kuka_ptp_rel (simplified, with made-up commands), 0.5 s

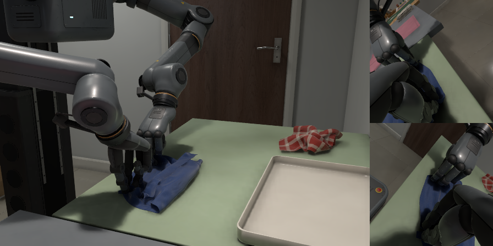R joints -3 66 -27 118 86 -55 -63, 378 -248 17, 1 -1 -100, 8 100 -1, 1, tips 16 34 124, 24 51 125, 6 53 125, -13 41 67. L joints 60 35 -101 110 40 -30 20, 357 -102 15, 0 0 -100, -5 100 0, 0, tips 18 -45 119, 25 -58 124, 6 -52 122, -14 -43 57. Torso joints 725. Base. Camera 740 -838 333, -35 90 -26, 93 37 0

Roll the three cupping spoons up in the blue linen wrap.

R: PTP_REL {A1 0.08, A2 -0.08, A3 -0.10, A4 0.07, A5 -0.16, A6 0.01, A7 0.19}
R: GRIP(0.0)
R: SET_thumb({thumb_x 5.0, thumb_y 32.6, thumb_z -17.4})
R: SET_index({index_x -1.1, index_y -17.8, index_z -9.0})
R: SET_middle({middle_x 0.0, middle_y -15.3, middle_z -9.7})
R: SET_ring({ring_x 0.1, ring_y -0.3, ring_z -2.3})
L: PTP_REL {A1 0.12, A2 -0.22, A3 0.11, A4 -0.03, A5 0.11, A6 -0.19, A7 0.09}
L: SET_thumb({thumb_x 0.5, thumb_y -1.0, thumb_z -0.2})
L: SET_index({index_x -1.0, index_y 1.1, index_z -0.6})
L: SET_middle({middle_x 0.0, middle_y 1.2, middle_z 0.2})
